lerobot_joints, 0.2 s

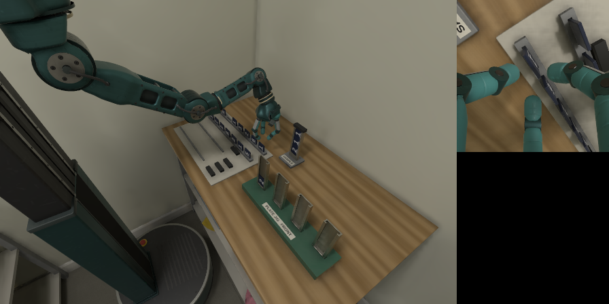R joints -6 45 57 -34 -88 -122, 622 -2 958, -10 0 -99, -55 84 5, 32, tips 0 -24 152, 22 12 153, -21 12 152. Torso joints 753. Base. Camera 191 -587 1551, 29 66 -69, 89 -45 -5
{"j1.pos": -6.2, "j2.pos": 45.0, "j3.pos": 57.1, "j4.pos": -34.4, "j5.pos": -87.7, "j6.pos": -121.9, "grip.pos": 22, "thumb_x.pos": 0.0, "thumb_y.pos": -23.9, "thumb_z.pos": 152.1, "index_x.pos": 21.6, "index_y.pos": 12.5, "index_z.pos": 152.8, "middle_x.pos": -21.0, "middle_y.pos": 12.1, "middle_z.pos": 152.1, "t1.pos": 753.4, "forward.pos": 0.0, "left.pos": 0.0, "turn_left.pos": 0.0}

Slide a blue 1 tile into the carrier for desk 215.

{"j1.pos": -6.9, "j2.pos": 45.8, "j3.pos": 51.3, "j4.pos": -35.0, "j5.pos": -83.6, "j6.pos": -118.4, "grip.pos": 22, "thumb_x.pos": 0.0, "thumb_y.pos": -24.0, "thumb_z.pos": 152.1, "index_x.pos": 22.1, "index_y.pos": 12.7, "index_z.pos": 152.9, "middle_x.pos": -21.1, "middle_y.pos": 12.2, "middle_z.pos": 152.1, "t1.pos": 753.4, "forward.pos": 0.0, "left.pos": 0.0, "turn_left.pos": 0.0}
